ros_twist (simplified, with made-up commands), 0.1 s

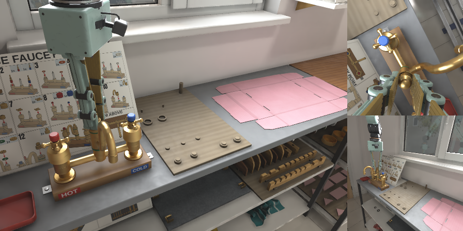R 615 528 965, 0 0 -100, -81 59 0, 26. Camera 109 617 1303, 71 -42 -56, -48 -87 5

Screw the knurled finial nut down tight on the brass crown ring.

twist: {linear: {x: 0.000, y: 0.000, z: 0.000}, angular: {x: 0.00, y: 0.00, z: 0.82}}
gripper: {position: 0.041}
